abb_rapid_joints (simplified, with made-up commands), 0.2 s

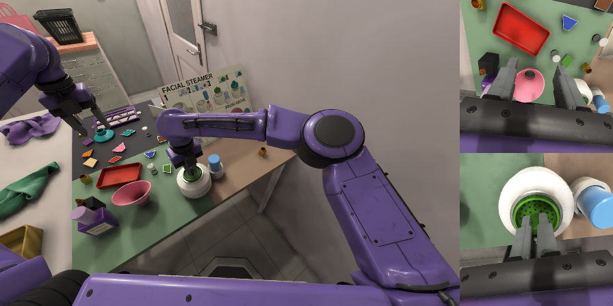R joints 111 -10 76 73 -36 -96 -111, 428 153 108, 0 0 -100, 62 -78 0, 10. L joints 124 71 78 88 -22 -144 -69, 479 439 251, 0 -1 -100, 58 -82 1, 52. Torso joints 705. Base. Camera 127 3 567, 64 2 -77, 4 -100 0
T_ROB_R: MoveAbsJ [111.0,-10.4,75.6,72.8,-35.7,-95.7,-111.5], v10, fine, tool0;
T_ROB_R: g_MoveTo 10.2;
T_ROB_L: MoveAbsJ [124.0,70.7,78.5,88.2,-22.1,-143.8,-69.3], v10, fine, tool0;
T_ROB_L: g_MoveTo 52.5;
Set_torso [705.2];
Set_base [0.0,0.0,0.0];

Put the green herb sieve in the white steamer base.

T_ROB_R: MoveAbsJ [109.8,-10.4,74.9,73.3,-37.4,-94.2,-111.6], v50, fine, tool0;
T_ROB_R: g_MoveTo 7.6;
T_ROB_L: MoveAbsJ [124.1,70.7,78.4,88.1,-22.0,-143.9,-69.2], v10, fine, tool0;
